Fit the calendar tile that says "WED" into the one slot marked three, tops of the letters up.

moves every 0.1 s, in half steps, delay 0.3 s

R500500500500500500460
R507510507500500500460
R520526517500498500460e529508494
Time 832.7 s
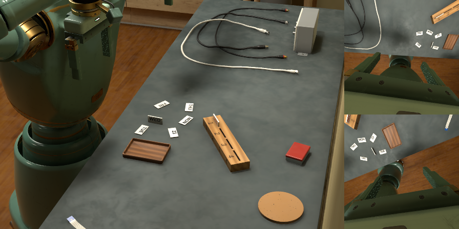C533 R451651533499600501455500411110e393616494 L500639605499600500455499411110e522603671

R533544525500496500465e547512492 L498498502
R544558530500496500500
R550566535500496498500
R551568537500496498500
R553568539500496498500
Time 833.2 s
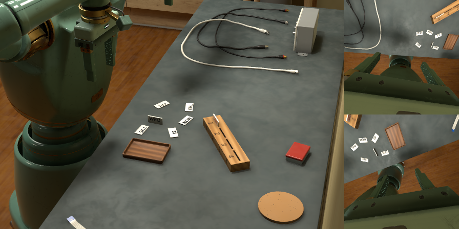C533 R455656536499600500456500410070e399618493 L500639605499600500455500411110e522603671

R553568539500496498500
R553568537500494498500
R552568535500494498500
R550566535
R546562532500496498500
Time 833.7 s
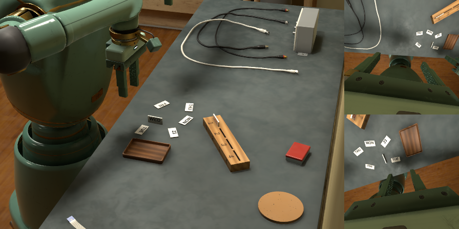C533 R470676547499600500460500409046e418620494 L500639605500600500455500411110e522603671

R541554528
R531540522499496496500
R518526513
R507514505
R500506500
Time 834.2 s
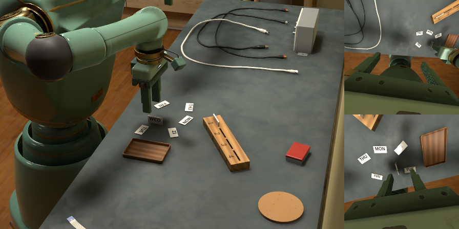C533 R482692555499600500463500407046e436627498 L500639605499600500455500411110e522603671

hold
hold
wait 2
R497510506500500500487
R497520510502498502476
R495528509
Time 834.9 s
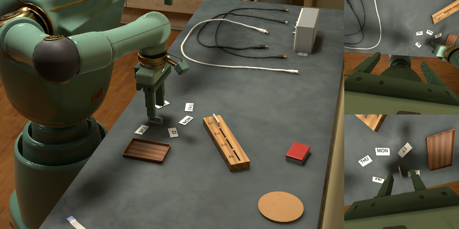C533 R483695556500600500464500407046e439629499 L500639605499600500455499411110e522603671

R495528505500498500496
R496522503
R498514502
R500508502
R500504500
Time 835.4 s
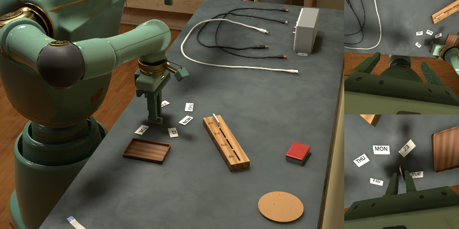C533 R482701558499600500465500406018e441632499 L500639605499600500455500411110e522603671

hold
hold
R498498502500500500482
hold
hold
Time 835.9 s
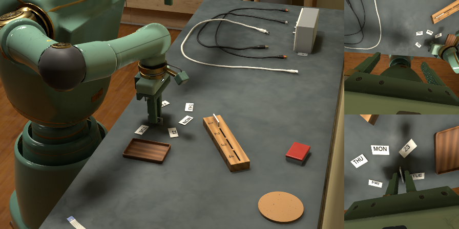C533 R482702558500600500465500406018e441633499 L500639605499600500455500411110e522603671

R500500500
hold
hold
R498478500500510500500
R502454498500520500500
R518442486500528500500
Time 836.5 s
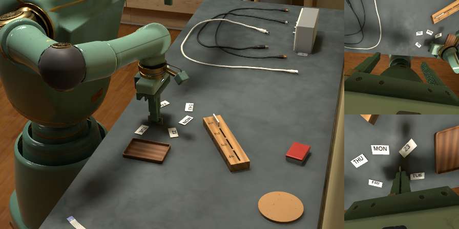C533 R482702558500600500465500406002e441633499 L500639605499600500455499411110e522603671

R538446473500534500500
R556466459500536500500 L500500500
R567484453500536500500
R571494449498536498500
R572496447498536498500
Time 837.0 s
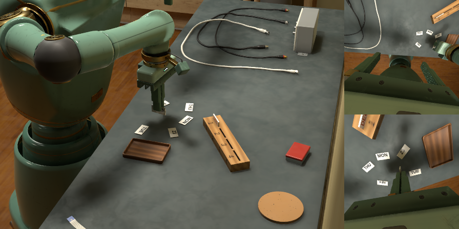C533 R486692555499600500448500415002e440628499 L500639605499600500455499411110e522603671

R572496447498536498500
R572496447498538498500
R572496447498538498500
R572496447498536498500
R569498451498534498500
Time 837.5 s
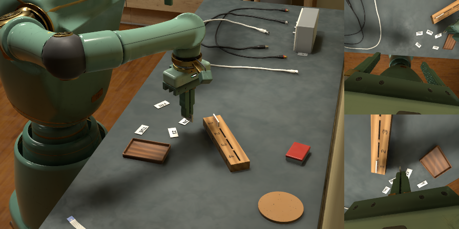C533 R505690542499600501423500436002e444628502 L500639605500600500455500411110e522603671

R560502456498532500500
R545510468498526500500
R527516479498518498500
R511514491
R502510498500502498500
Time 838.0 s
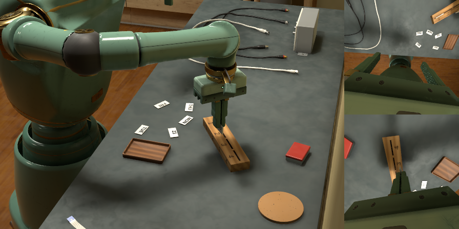C533 R523689529499600501407500464002e453630509 L500639605500600500455500411110e522603671

hold
hold
hold
hold
hold
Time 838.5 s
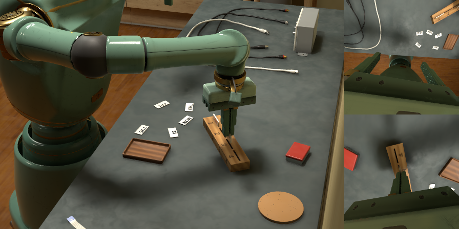C533 R527692526500600501404500472002e455632510 L500639605499600500455500411110e522603671

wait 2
R500500502
R501502504500502500500
R503506504
R503508504
R504510503
R502510502
R500512502
R500512502
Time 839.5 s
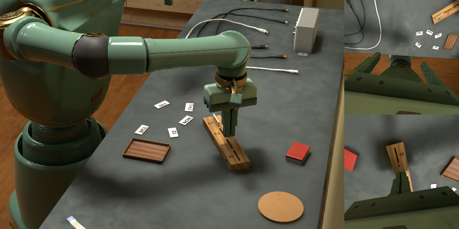C533 R527694527500600501404500473002e456633511 L500639605499600500455499411110e522603671

R500510500
R500508500
R498510500
R498510502
R500508500
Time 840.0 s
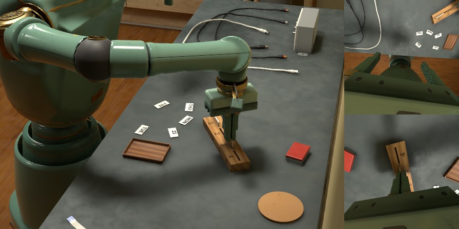C533 R528697527500600501404500473002e457635511 L500639605499600500455500411110e522603671

hold
hold
R498502500498500500526
hold
hold
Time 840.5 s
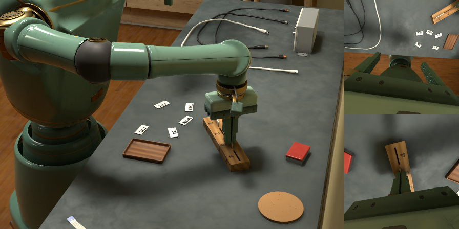C533 R528699527500600501404500473002e457636511 L500639605499600500455499411110e522603671

hold
R500498502
R500486502
R500468502
R496446501
R489432505
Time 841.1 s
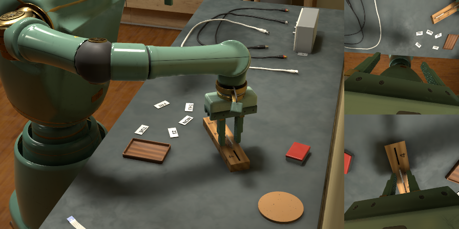C533 R528699527500600500404500473028e457636511 L500639605499600500455499411110e522603671

R477428507
R466432512
R464444513502502500500
R470460512
R481476506
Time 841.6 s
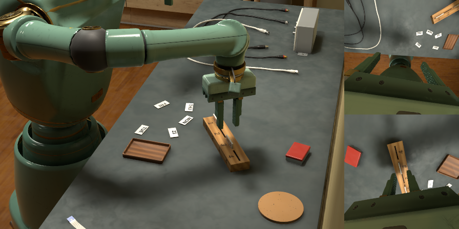C533 R526686528500600500404500473028e455628511 L500639605499600500455499411110e522603671

hold
hold
R498500502
hold
hold
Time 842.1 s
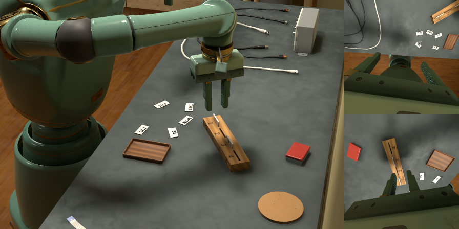C533 R520676530500600501404501473028e450623508 L500639605499600500455499411110e522603671

hold
hold
hold
hold
hold
